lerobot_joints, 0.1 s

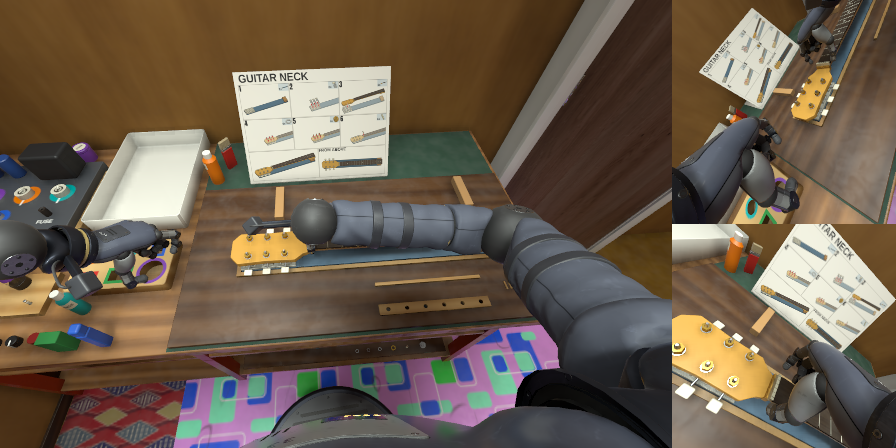R joints 55 21 -80 108 21 -93 84, 494 -12 940, 0 0 -100, 100 -7 0, 37, tips 15 11 125, 15 83 126, 6 43 74, -10 40 66, -22 39 60. L joints 69 82 -88 123 74 -40 5, 435 283 993, 0 1 -100, -77 63 1, 37, tips 15 -11 113, 15 -82 113, 7 -44 74, -10 -40 66, -22 -39 60. Torso joints 789. Base. Head -9 54. Camera 122 -11 1492, 58 -9 -81, -16 -99 0
{"right_j1.pos": 55.0, "right_j2.pos": 20.9, "right_j3.pos": -80.3, "right_j4.pos": 107.8, "right_j5.pos": 20.8, "right_j6.pos": -92.5, "right_j7.pos": 83.9, "right_grip.pos": 39, "right_thumb_x.pos": 15.1, "right_thumb_y.pos": 11.2, "right_thumb_z.pos": 124.6, "right_index_x.pos": 15.2, "right_index_y.pos": 83.4, "right_index_z.pos": 125.8, "right_middle_x.pos": 6.2, "right_middle_y.pos": 43.4, "right_middle_z.pos": 74.4, "right_ring_x.pos": -10.0, "right_ring_y.pos": 40.0, "right_ring_z.pos": 66.3, "right_little_x.pos": -21.8, "right_little_y.pos": 38.6, "right_little_z.pos": 60.2, "left_j1.pos": 68.7, "left_j2.pos": 82.1, "left_j3.pos": -87.6, "left_j4.pos": 123.4, "left_j5.pos": 73.5, "left_j6.pos": -39.6, "left_j7.pos": 5.3, "left_grip.pos": 38, "left_thumb_x.pos": 15.4, "left_thumb_y.pos": -11.3, "left_thumb_z.pos": 112.5, "left_index_x.pos": 15.2, "left_index_y.pos": -82.0, "left_index_z.pos": 113.1, "left_middle_x.pos": 6.5, "left_middle_y.pos": -43.8, "left_middle_z.pos": 74.0, "left_ring_x.pos": -9.9, "left_ring_y.pos": -40.2, "left_ring_z.pos": 65.8, "left_little_x.pos": -21.6, "left_little_y.pos": -39.0, "left_little_z.pos": 59.6, "t1.pos": 788.7, "forward.pos": 0.0, "left.pos": 0.0, "turn_left.pos": 0.0, "pan.pos": -9.0, "tilt.pos": 54.0}

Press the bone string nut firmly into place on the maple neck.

{"right_j1.pos": 54.6, "right_j2.pos": 20.9, "right_j3.pos": -80.5, "right_j4.pos": 107.2, "right_j5.pos": 20.3, "right_j6.pos": -91.8, "right_j7.pos": 83.9, "right_grip.pos": 37, "right_thumb_x.pos": 15.1, "right_thumb_y.pos": 12.3, "right_thumb_z.pos": 124.6, "right_index_x.pos": 15.2, "right_index_y.pos": 82.5, "right_index_z.pos": 125.8, "right_middle_x.pos": 6.2, "right_middle_y.pos": 43.0, "right_middle_z.pos": 74.8, "right_ring_x.pos": -9.7, "right_ring_y.pos": 40.0, "right_ring_z.pos": 67.1, "right_little_x.pos": -20.8, "right_little_y.pos": 38.6, "right_little_z.pos": 59.2, "left_j1.pos": 68.7, "left_j2.pos": 82.1, "left_j3.pos": -87.6, "left_j4.pos": 123.4, "left_j5.pos": 73.5, "left_j6.pos": -39.6, "left_j7.pos": 5.3, "left_grip.pos": 38, "left_thumb_x.pos": 14.7, "left_thumb_y.pos": -11.8, "left_thumb_z.pos": 112.3, "left_index_x.pos": 14.5, "left_index_y.pos": -82.1, "left_index_z.pos": 112.9, "left_middle_x.pos": 6.5, "left_middle_y.pos": -43.4, "left_middle_z.pos": 73.3, "left_ring_x.pos": -9.9, "left_ring_y.pos": -40.2, "left_ring_z.pos": 65.1, "left_little_x.pos": -21.4, "left_little_y.pos": -39.0, "left_little_z.pos": 59.7, "t1.pos": 788.7, "forward.pos": -0.1, "left.pos": 0.0, "turn_left.pos": 0.0, "pan.pos": -9.0, "tilt.pos": 54.0}
